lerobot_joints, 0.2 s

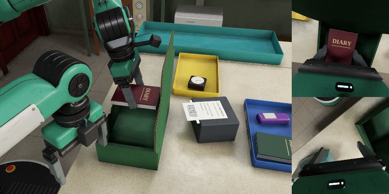R joints 96 40 -84 102 -84 99 -93, 580 -178 135, 0 0 -100, 42 91 0, 110. L joints 110 26 -106 96 93 -75 69, 641 75 121, 26 -1 -97, -1 -100 1, 84. Torso joints 552. Camera 778 -504 586, -15 77 -63, 98 18 0
{"right_j1.pos": 95.9, "right_j2.pos": 40.0, "right_j3.pos": -83.7, "right_j4.pos": 101.6, "right_j5.pos": -83.7, "right_j6.pos": 98.7, "right_j7.pos": -93.0, "right_grip.pos": 100, "left_j1.pos": 110.0, "left_j2.pos": 25.7, "left_j3.pos": -105.8, "left_j4.pos": 96.1, "left_j5.pos": 93.0, "left_j6.pos": -75.5, "left_j7.pos": 68.8, "left_grip.pos": 77, "t1.pos": 551.5}

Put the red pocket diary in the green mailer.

{"right_j1.pos": 95.8, "right_j2.pos": 40.0, "right_j3.pos": -83.7, "right_j4.pos": 101.5, "right_j5.pos": -83.7, "right_j6.pos": 98.7, "right_j7.pos": -93.1, "right_grip.pos": 100, "left_j1.pos": 107.7, "left_j2.pos": 25.3, "left_j3.pos": -106.5, "left_j4.pos": 94.8, "left_j5.pos": 91.1, "left_j6.pos": -73.9, "left_j7.pos": 68.4, "left_grip.pos": 68, "t1.pos": 551.5}
